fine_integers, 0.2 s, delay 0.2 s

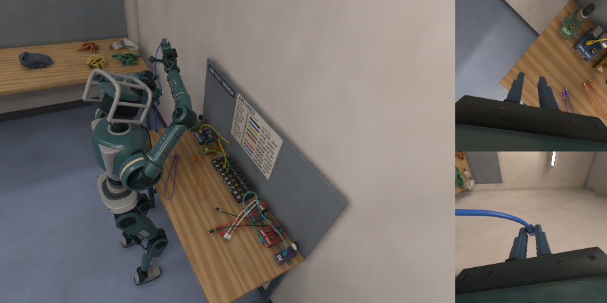R 377 315 687, 21 96 17, -23 -12 96, 16. L 333 383 284, 25 14 -96, 46 -89 0, 27. Base. Camera -136 -1020 1344, 44 56 -70, 85 -51 13
37702,31544,68746,89,18392,21397,1574,33327,38271,28389,-29512,-7266,-4245,2675,0,0,0

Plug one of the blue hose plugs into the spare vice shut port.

37657,31502,68781,94,18389,21403,12,33297,38242,28410,-29507,-7265,-4251,2675,-19,4697,13
